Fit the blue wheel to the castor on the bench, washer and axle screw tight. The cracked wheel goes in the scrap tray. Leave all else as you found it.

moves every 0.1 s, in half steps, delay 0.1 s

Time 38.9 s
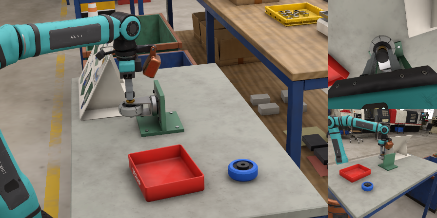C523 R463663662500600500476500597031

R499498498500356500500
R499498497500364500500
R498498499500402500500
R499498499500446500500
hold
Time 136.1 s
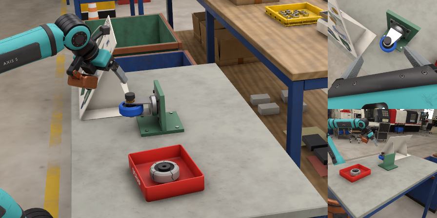C523 R449642651535577553584500446110

hold
hold
hold
hold
hold
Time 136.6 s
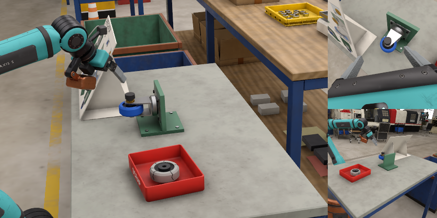C523 R449642651535577554584499446110

hold
hold
hold
hold
hold
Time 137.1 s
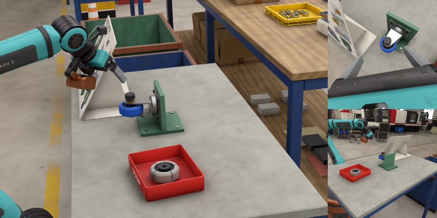C523 R449642651535577554584499446110

done
